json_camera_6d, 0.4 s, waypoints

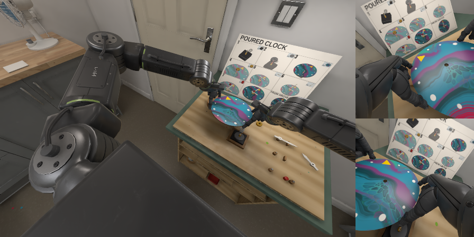R 303 2 507, -27 45 85, 62 -60 51, 62, tips 13 -12 103, 13 88 104, 5 37 62, -8 34 55, -18 33 50. L 182 -80 568, 21 76 62, -60 60 -53, 59, tips 9 12 101, 13 -83 105, 5 -37 63, -8 -33 56, -18 -33 50. Base. Camera 503, 0 -59 -80
{"right": {"position": [0.303, 0.002, 0.507], "rotation": [-0.741, -0.661, 0.116, 0.615, -0.600, 0.511], "gripper": 0.062, "thumb": [0.013, -0.012, 0.103], "index": [0.013, 0.088, 0.104], "middle": [0.005, 0.037, 0.062], "ring": [-0.008, 0.034, 0.055], "little": [-0.018, 0.033, 0.050]}, "left": {"position": [0.182, -0.080, 0.568], "rotation": [0.776, 0.258, -0.576, -0.596, 0.601, -0.533], "gripper": 0.059, "thumb": [0.009, 0.012, 0.101], "index": [0.013, -0.083, 0.105], "middle": [0.005, -0.037, 0.063], "ring": [-0.008, -0.033, 0.056], "little": [-0.018, -0.033, 0.050]}, "base": [0.000, 0.000, 0.000]}

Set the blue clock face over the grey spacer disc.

{"right": {"position": [0.295, 0.071, 0.463], "rotation": [-0.475, -0.842, 0.254, 0.857, -0.377, 0.351], "gripper": 0.044, "thumb": [0.020, 0.000, 0.106], "index": [0.017, 0.075, 0.107], "middle": [0.005, 0.037, 0.062], "ring": [-0.008, 0.034, 0.055], "little": [-0.018, 0.033, 0.050]}, "left": {"position": [0.224, -0.037, 0.544], "rotation": [0.507, 0.452, -0.734, -0.854, 0.375, -0.360], "gripper": 0.044, "thumb": [0.016, 0.007, 0.103], "index": [0.017, -0.076, 0.107], "middle": [0.005, -0.037, 0.062], "ring": [-0.009, -0.034, 0.056], "little": [-0.017, -0.033, 0.050]}, "base": [0.000, 0.000, 0.000]}
